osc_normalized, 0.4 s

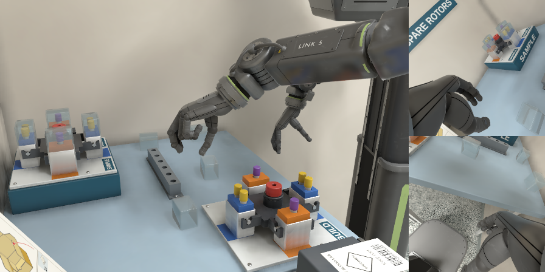R 119 -128 838, -39 22 -90, 92 1 -39, 81, tips 13 -10 103, 18 89 104, 3 90 105, -11 90 102, -24 88 86. L 413 300 1009, 18 7 -98, -98 3 -18, 29, tips 13 -18 105, 20 -60 105, 5 -60 105, -9 -34 56, -18 -33 50. Base. Camera 383 956 1287, 1 -93 -36, -100 -1 0

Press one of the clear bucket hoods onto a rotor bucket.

[0.001, -0.002, 0.000, 0.000, 0.000, 0.000, -1.00, 0.000, 0.000, 0.000, 0.000, 0.000, 0.000, 0.000, 0.000, 0.000, 0.000, 0.000, 0.000, 0.000, 0.000, 0.000, -0.050, -0.083, 0.012, -0.088, 0.191, -0.006, 0.29, 0.000, 0.000, 0.000, 0.000, 0.000, 0.000, 0.000, 0.000, 0.000, 0.000, 0.000, 0.000, 0.000, 0.000, 0.000, 0.000, 0.000, 0.000]
